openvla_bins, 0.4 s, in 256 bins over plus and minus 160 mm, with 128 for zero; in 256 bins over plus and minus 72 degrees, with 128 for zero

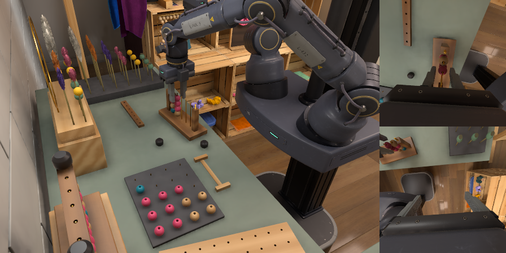R 17 -374 1101, -1 80 60, -44 -54 72, 110. L -42 -103 990, -1 80 60, 81 -34 48, 34. Base. Camera 612, 1 -80 -60

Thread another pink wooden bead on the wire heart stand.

128 128 128 128 128 128 255 135 131 73 128 128 128 79 128 128 128
